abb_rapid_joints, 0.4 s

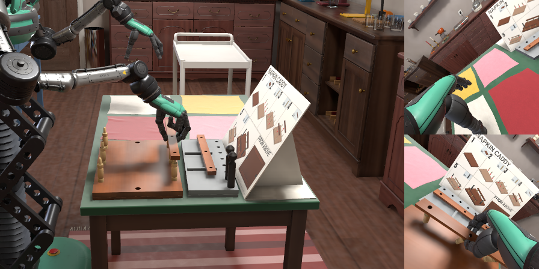R joints 31 52 -47 104 30 -59 47, 489 -226 863, 1 2 -100, 100 2 1, 18, tips 15 31 124, 24 64 125, 5 64 125, -10 43 56, -22 42 51. L joints 7 34 -1 129 28 -91 21, 417 262 992, 1 0 -100, -100 0 -1, 96, tips 15 12 123, 21 -106 124, 4 -106 125, -13 -107 122, -28 -104 102. Torso joints 324. Base. Camera 385 -1682 1406, 12 93 -34, 99 -12 3
T_ROB_R: MoveAbsJ [30.8,51.5,-47.4,104.1,30.0,-58.9,46.5], vmax, fine, tool0;
T_ROB_R: g_MoveTo 18.2;
T_ROB_R: Set_thumb [15.3,30.8,124.0];
T_ROB_R: Set_index [24.3,64.1,125.0];
T_ROB_R: Set_middle [5.4,63.9,125.0];
T_ROB_R: Set_ring [-10.2,42.6,55.7];
T_ROB_R: Set_little [-21.9,41.8,50.8];
T_ROB_L: MoveAbsJ [7.0,33.9,-0.7,129.0,27.9,-91.3,21.2], vmax, fine, tool0;
T_ROB_L: g_MoveTo 96.0;
T_ROB_L: Set_thumb [15.0,12.0,123.1];
T_ROB_L: Set_index [21.1,-105.7,124.2];
T_ROB_L: Set_middle [4.0,-106.2,125.3];
T_ROB_L: Set_ring [-12.5,-106.9,121.5];
T_ROB_L: Set_little [-28.1,-104.4,102.2];
Set_torso [324.2];
Set_base [0.0,0.0,0.0];

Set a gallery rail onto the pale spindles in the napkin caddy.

T_ROB_R: MoveAbsJ [30.3,51.3,-47.6,103.4,29.3,-58.1,46.7], vmax, fine, tool0;
T_ROB_R: g_MoveTo 3.6;
T_ROB_R: Set_thumb [18.3,56.4,113.9];
T_ROB_R: Set_index [21.5,51.1,121.1];
T_ROB_R: Set_middle [5.1,50.4,119.0];
T_ROB_R: Set_ring [-10.6,42.1,56.2];
T_ROB_R: Set_little [-21.3,40.9,51.6];
Set_base [0.0,-0.1,0.0];
